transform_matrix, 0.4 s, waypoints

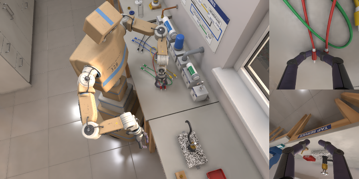R 454 -426 111, 44 -15 -88, -4 98 -19, 23, tips 0 -20 146, 0 20 147. L 401 88 15, 5 -6 -100, 89 45 2, 8, tips 0 13 145, 0 -12 145. Base. Camera 574 -733 1328, -24 47 -85, 93 36 -6
right matrix: -0.896 -0.043 0.442 0.454 -0.121 0.981 -0.149 -0.426 -0.427 -0.187 -0.885 0.111; gripper: 0.023; thumb: 0.000 -0.020 0.146; index: 0.000 0.020 0.147
left matrix: -0.447 0.893 0.048 0.401 0.891 0.449 -0.061 0.088 -0.076 0.016 -0.997 0.015; gripper: 0.008; thumb: 0.000 0.013 0.145; index: 0.000 -0.012 0.145
base: 0.000 0.000 0.000

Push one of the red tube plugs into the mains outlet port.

right matrix: -0.896 -0.043 0.442 0.453 -0.121 0.981 -0.150 -0.426 -0.427 -0.188 -0.884 0.111; gripper: 0.024
left matrix: -0.446 0.894 0.044 0.399 0.892 0.448 -0.062 0.089 -0.075 0.012 -0.997 0.019; gripper: 0.000; thumb: 0.000 -0.021 0.123; index: 0.000 0.033 0.110
